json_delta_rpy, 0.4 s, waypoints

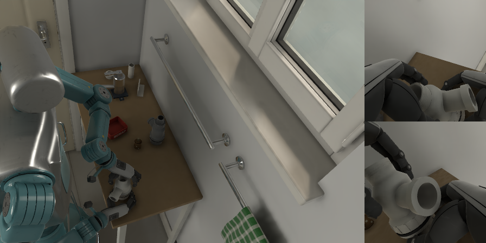R 337 -59 780, 35 88 -31, 93 -37 0, 52, tips 15 12 124, 22 78 125, 5 79 126. L 338 -55 860, 0 0 -100, -96 27 0, 73, tips 15 -2 124, 21 -91 126, 4 -90 125. Base. Camera 184 -605 1949, 34 56 -76, 93 -31 19

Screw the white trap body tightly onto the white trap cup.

{"right": {"position": {"x": 0.3, "y": 0.3, "z": 0.0}, "rotation": {"roll": 0.2, "pitch": -0.5, "yaw": 0.0}, "grip": 0.39, "thumb": {"thumb_x": 4.0, "thumb_y": 41.0, "thumb_z": -11.5}, "index": {"index_x": -1.7, "index_y": -26.3, "index_z": -6.2}, "middle": {"middle_x": -0.4, "middle_y": -14.5, "middle_z": -3.3}}, "left": {"position": {"x": 0.0, "y": -0.1, "z": 0.4}, "rotation": {"roll": 0.0, "pitch": 0.0, "yaw": -1.3}, "grip": 0.69, "thumb": {"thumb_x": 0.0, "thumb_y": -4.5, "thumb_z": 0.0}, "index": {"index_x": 0.0, "index_y": 3.5, "index_z": 0.0}, "middle": {"middle_x": 0.0, "middle_y": 4.5, "middle_z": 0.0}}, "base": {"forward": -0.3, "left": 0.2, "turn_left": 0.0}}
